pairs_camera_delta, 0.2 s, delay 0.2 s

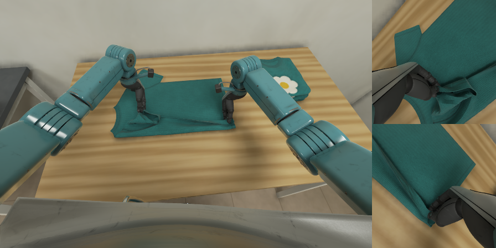R 169 -16 676, 7 94 34, -8 -33 94, 0, tips 16 44 122, 22 55 126, 5 53 124. L -180 -57 690, 7 94 34, 8 33 -94, 0, tips 16 -50 121, 22 -57 126, 5 -42 118. Base. Camera 1401, 0 -51 -86

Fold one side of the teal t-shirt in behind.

R: position x=+0 y=-5 z=-2 grip=+17 thumb thumb_x=-1 thumb_y=-14 thumb_z=+3 index index_x=-1 index_y=+7 index_z=+0 middle middle_x=+0 middle_y=+9 middle_z=+2 | L: position x=-1 y=-6 z=+0 rotation rx=+0.0 ry=+0.0 rz=+0.1 grip=+16 thumb thumb_x=-1 thumb_y=+22 thumb_z=+5 index index_x=-1 index_y=-2 index_z=-1 middle middle_x=-1 middle_y=-16 middle_z=+6
